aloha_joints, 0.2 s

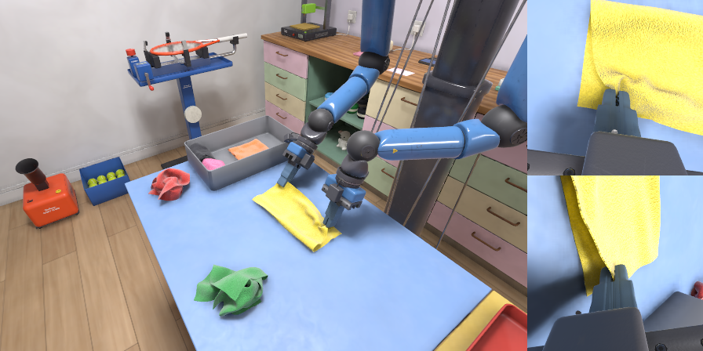R joints -13 -23 101 -8 -34 -79, 421 -157 28, 69 7 -72, 71 8 70, 2. L joints -33 -7 96 -12 -73 36, 415 46 24, 34 0 -94, 1 -100 0, 2. Torso joints 777. Base. Camera 850 402 607, -42 -66 -62, -83 56 -3
[-0.583, -0.120, 1.674, -0.203, -1.266, 0.623, 0.02, -0.222, -0.409, 1.761, -0.145, -0.589, -1.370, 0.02, 0.777, 0.000, 0.000, 0.000]

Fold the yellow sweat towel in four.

[-0.582, -0.120, 1.674, -0.203, -1.267, 0.623, 0.01, -0.220, -0.409, 1.760, -0.143, -0.587, -1.374, 0.00, 0.777, 0.000, 0.000, 0.000]
